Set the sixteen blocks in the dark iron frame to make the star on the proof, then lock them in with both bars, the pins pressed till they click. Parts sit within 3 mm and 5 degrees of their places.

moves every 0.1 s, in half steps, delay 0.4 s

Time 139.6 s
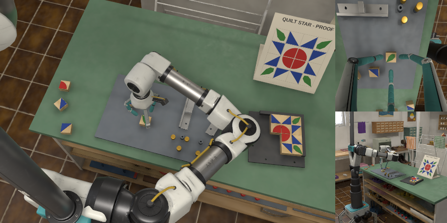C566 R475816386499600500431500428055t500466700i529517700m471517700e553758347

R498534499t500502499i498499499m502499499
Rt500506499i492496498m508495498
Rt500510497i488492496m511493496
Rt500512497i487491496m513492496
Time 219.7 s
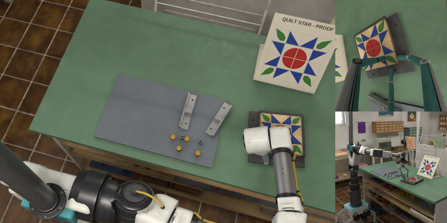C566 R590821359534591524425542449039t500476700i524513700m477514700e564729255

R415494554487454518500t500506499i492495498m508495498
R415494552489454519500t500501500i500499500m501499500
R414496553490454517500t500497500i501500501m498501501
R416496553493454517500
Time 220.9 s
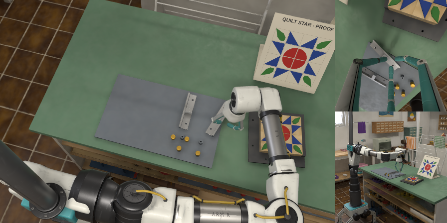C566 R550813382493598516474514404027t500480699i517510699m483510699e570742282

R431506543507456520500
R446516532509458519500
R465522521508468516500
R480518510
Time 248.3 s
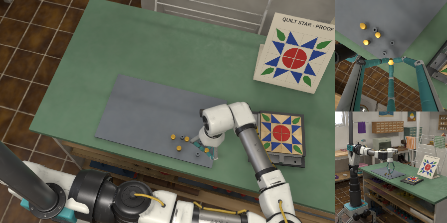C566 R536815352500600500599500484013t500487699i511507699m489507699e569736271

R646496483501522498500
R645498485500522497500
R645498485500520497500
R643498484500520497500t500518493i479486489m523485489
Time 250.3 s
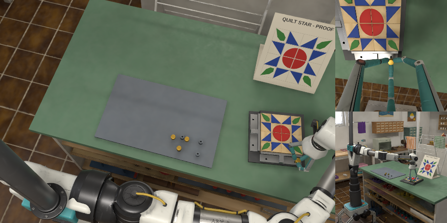C566 R620821345499600500582500442013t500487699i511506699m489506699e569737271

R497500500
R498506503
R498510506
R498512503
R496510502
R497510500
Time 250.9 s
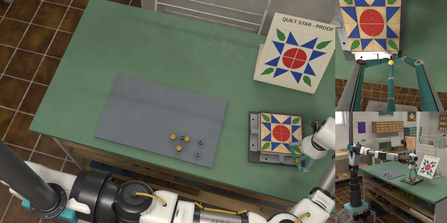C566 R619821345500600500581500442013t500487699i511506699m489506699e569737271

R497512500
R497512500
R496512499
R497514498t500518494i479487490m523484490
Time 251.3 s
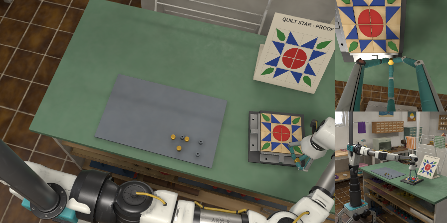C566 R620823346500600500581500442013t500487699i511506699m489506699e569738272

R497516498t500520493i476485488m525483488
R498516499t500522492i473483486m528481486
R498518499t500524490i472482485m530480484
Rt500524491
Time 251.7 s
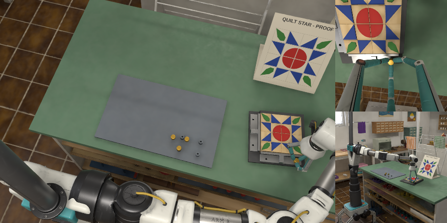C566 R620825346500600500581500442013t500487699i511506699m489506699e569738272

Ri473482486m530481485
hold
R497508498498500499500
hold
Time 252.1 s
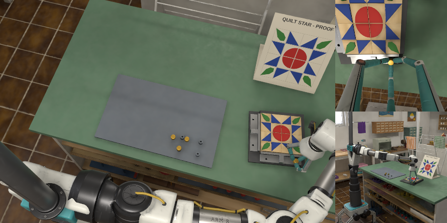C566 R620827346500600501581500442012t500487698i510507698m489506699e569738273

hold
hold
R497502498t500512496i486490494m516490494
R497498498t500499500i500500501m500500501
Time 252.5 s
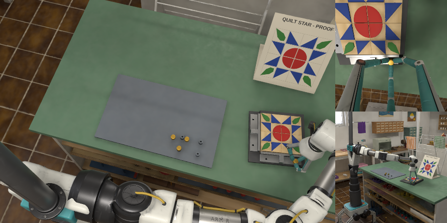C566 R620828346500600500581500442012t500487698i510507698m489506699e569739273

R497496498i501500500m499500500
R497494498
R497478498t500500499i500500499m500500499
R497460498t500499500m499500500
R490436500t500494500i505503500m494504500
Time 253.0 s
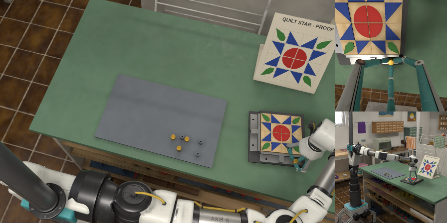C566 R620828346500600500581500442015t500486699i511508699m488507700e569739273

R474422501i506503501
R438430507t500496501
R401450509
R372472512i501500500
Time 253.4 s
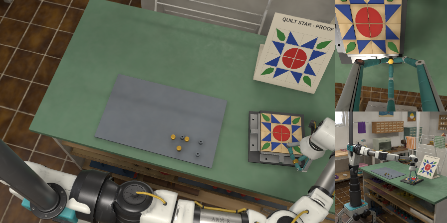C566 R620824346500600500581500442017t500484698i512508698m487507699e569738272

R359486513
R356494513
R356496513
R353498514
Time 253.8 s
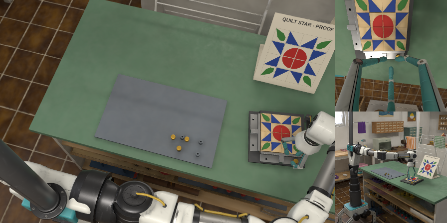C566 R610815347501600500581499442029t500479699i518511699m481511700e568736268

R353498514
R353498514
R353498514
R353498514
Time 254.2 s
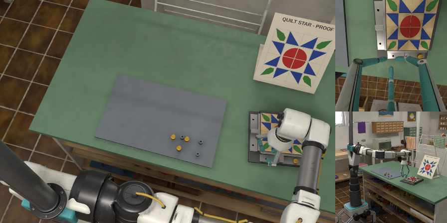C566 R590814349501600500581499442030t500479699i518511699m481511700e567733262

R355498515
R355498515
R353498514
R353498514
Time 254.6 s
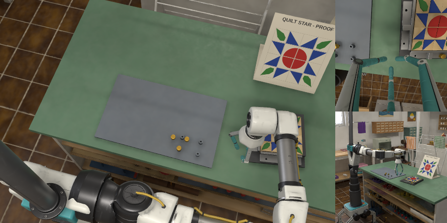C566 R564814351501600500581499442030t500479699i518511699m481511700e567733262

R353498514
R359498513e510528584
R366498513
R386498510
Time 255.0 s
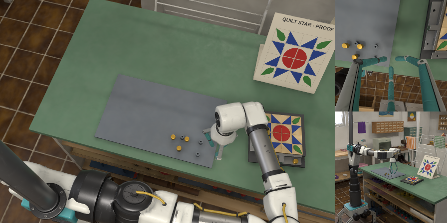C566 R540814354501600500581499442030t500479699i518511699m481511700e568736269

R408502507
R440506503
R466508502
hold
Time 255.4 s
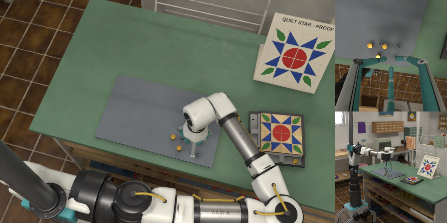C566 R518814356501600500581499442030t500479699i518511699m481511700e570741283

hold
hold
hold
hold
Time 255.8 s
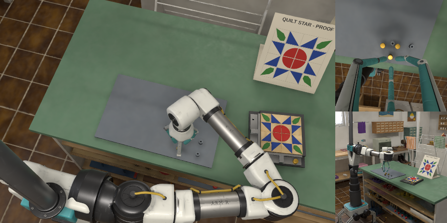C566 R509815357501600500581499442030t500479699i518511699m481511700e570744293

R497516500
R497532500502500501500
R497548500
R496550499t500503500i498499500m502498500
R497542498t500505500i496498500m504497500
R496528499t500505500m504497500
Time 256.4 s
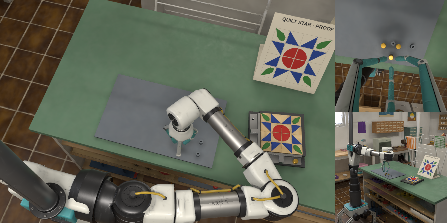C566 R508816357500600500581500442030t500479699i518511699m481511700e570744294

R498514499t500505500i496498500m505498500
Rt500505500i496498500m505498500
Rt500505500i496497500m505498500
Rt500501500i500499500m501499500
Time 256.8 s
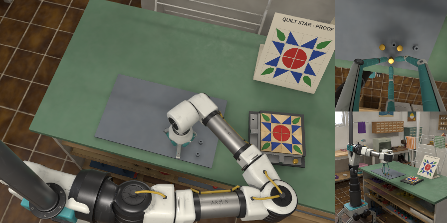C566 R508823357500600500581500442027t500481699i517510699m482510700e569746293

Rt500510496i489493495m512493495
Rt500519492i477487490m524486489
Rt500525489i470483485m531482484
hold
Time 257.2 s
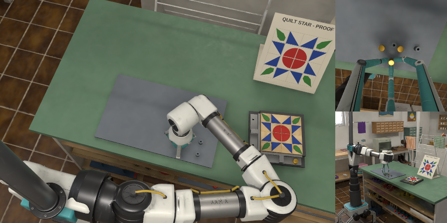C566 R508826357500600500581500442016t500487700i513508700m487507700e569747293

Rt500522490
Rt500522491
hold
hold
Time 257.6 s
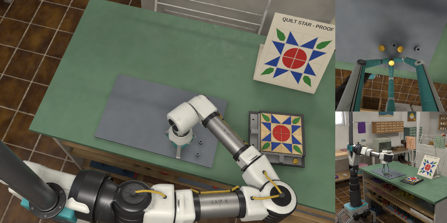C566 R508826357500600500581500442012t500489698i511507699m489507699e569747293

R498480499
R501458498
R520436497
R543428492
R578444488
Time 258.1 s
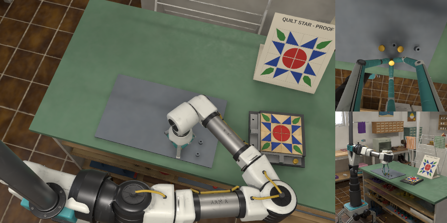C566 R508826357500600500581500442012t500489698i511507699m489507699e569747293

R605464485
R623482484
R630492482
R633496481
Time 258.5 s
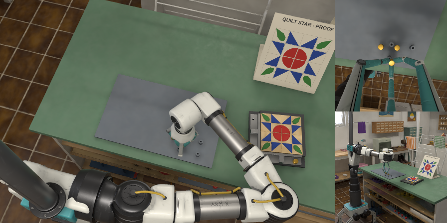C566 R511818357500600500581500442012t500489698i511507699m489507699e570744290

R633496481
R632496483500498497500t500521492i470484485m531481483
R632496483
R632498483
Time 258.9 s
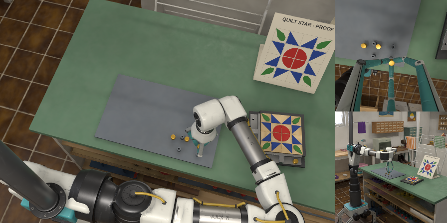C566 R530814355499600500581501442012t500489698i511507699m489507699e569738275

R633496481
R633496481
R632498483
R626502484
